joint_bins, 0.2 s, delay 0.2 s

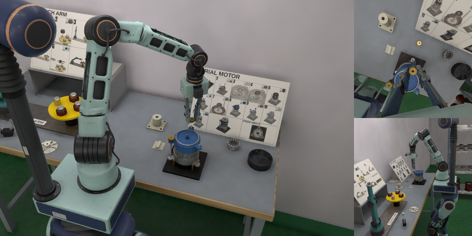R joints -17 26 -60 107 26 61 -91, 408 -232 205, 0 -1 -100, 61 -80 0, 23. Torso joints 385. Base. Camera -639 -455 1057, 75 21 -63, 29 -96 3

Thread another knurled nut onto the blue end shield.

130 130 131 130 131 124 126 25 128 128 128 128
